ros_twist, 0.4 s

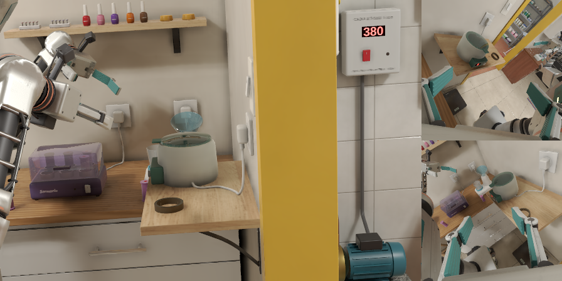R 404 -181 250, 27 85 -45, 91 -38 -18, 83. L 353 369 222, 50 -79 -35, -68 -61 40, 144. Camera 625 -1469 527, 2 97 -26, 100 -4 -6

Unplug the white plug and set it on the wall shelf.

right_twist: {linear: {x: 0.072, y: 0.118, z: 0.036}, angular: {x: -0.19, y: 0.33, z: -0.58}}
right_gripper: {position: 0.071}
left_twist: {linear: {x: 0.000, y: 0.000, z: 0.000}, angular: {x: 0.00, y: 0.00, z: 0.00}}
left_gripper: {position: 0.144}
